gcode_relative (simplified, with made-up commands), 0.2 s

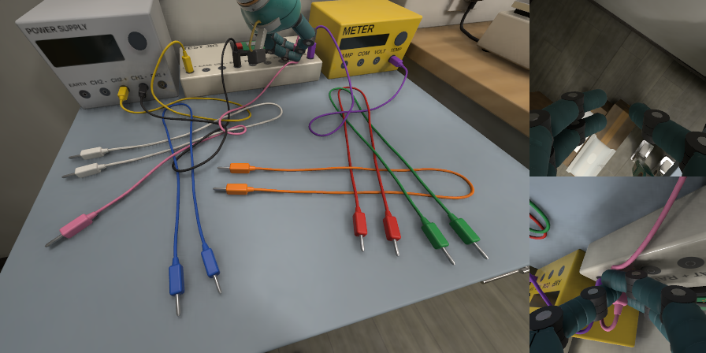R 593 -188 63, 39 -59 -71, 66 72 -23, 0, tips 0 -5 143, 12 -5 141, -12 13 148. L 448 424 238, 13 31 -94, 53 -82 -20, 18, tips 0 18 146, 12 -18 147, -12 -17 147. Base. Head -15 52. Camera 179 -19 236, 59 -15 -79, -25 -97 0

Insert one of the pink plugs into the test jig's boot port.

T1 G91 G1 X-0.5 Y-0.4 Z3.3
T2 G91 G1 X0.0 Y0.0 Z0.0 A0.0 B0.0 C0.0 S18.2
